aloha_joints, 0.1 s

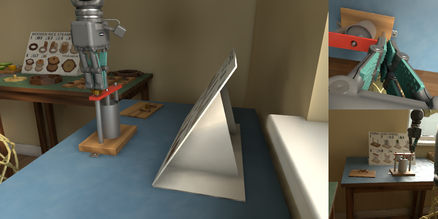R joints 107 33 63 128 -90 -67 -70, 535 -28 191, 1 1 -100, -31 -95 -1, 3. Torso joints 696. Base. Camera 739 -646 329, -5 95 -32, 100 5 0
[1.872, 0.571, 1.107, 2.240, -1.566, -1.177, -1.215, 0.03, 0.696, 0.000, 0.000, 0.000]

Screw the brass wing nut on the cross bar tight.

[1.870, 0.571, 1.108, 2.240, -1.563, -1.169, -0.762, 0.00, 0.697, 0.000, 0.000, 0.000]
